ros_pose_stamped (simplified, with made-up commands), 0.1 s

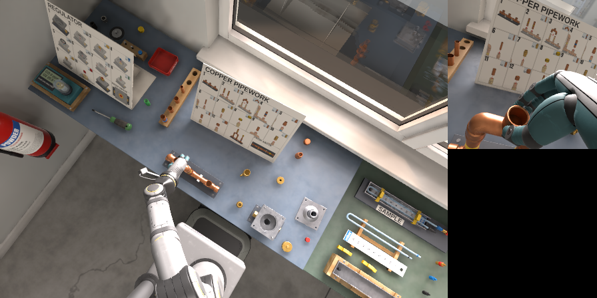R 355 314 191, 13 35 -93, 95 -32 1, 21, tips 13 22 105, 18 56 106, 4 56 105. Base. Camera 315 102 1176, 17 9 -98, 53 -85 2
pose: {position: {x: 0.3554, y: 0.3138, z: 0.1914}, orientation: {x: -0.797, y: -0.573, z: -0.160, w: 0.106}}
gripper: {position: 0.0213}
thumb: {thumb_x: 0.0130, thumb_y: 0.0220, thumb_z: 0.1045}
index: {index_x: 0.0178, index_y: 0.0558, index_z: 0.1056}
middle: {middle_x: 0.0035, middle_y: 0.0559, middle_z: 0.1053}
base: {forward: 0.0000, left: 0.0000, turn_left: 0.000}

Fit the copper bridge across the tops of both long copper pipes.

pose: {position: {x: 0.3555, y: 0.3139, z: 0.1914}, orientation: {x: -0.797, y: -0.573, z: -0.160, w: 0.106}}
gripper: {position: 0.0064}
thumb: {thumb_x: 0.0134, thumb_y: 0.0297, thumb_z: 0.1027}
index: {index_x: 0.0174, index_y: 0.0505, index_z: 0.1044}
middle: {middle_x: 0.0037, middle_y: 0.0533, middle_z: 0.1044}
